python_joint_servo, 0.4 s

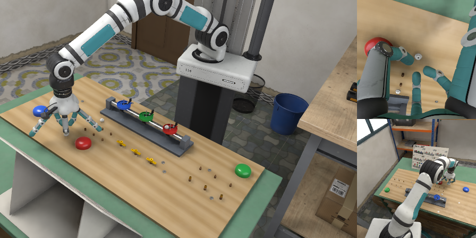R joints 32 54 69 0 57 113, 632 -351 48, 0 0 -100, -81 -59 0, 26, tips 0 -21 133, 113 -36 129, 12 17 132, -12 17 133, -113 -37 129. Torso joints 602. Base. Camera 1396 268 812, -78 -21 -58, -34 93 12
arm.servo_j([0.552, 0.942, 1.197, 0.002, 1.003, 1.964])
arm.gripper.move(0.026)
arm.move_thumb(0.000, -0.021, 0.133)
arm.move_index(0.113, -0.036, 0.129)
arm.move_middle(0.012, 0.017, 0.132)
arm.move_ring(-0.012, 0.017, 0.133)
arm.move_little(-0.113, -0.037, 0.129)
torso.move(0.602)
base.move(0.000, 0.000, 0.000)

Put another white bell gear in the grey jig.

arm.servo_j([0.555, 0.990, 1.175, 0.002, 0.975, 1.960])
arm.gripper.move(0.027)
arm.move_index(0.114, -0.037, 0.128)
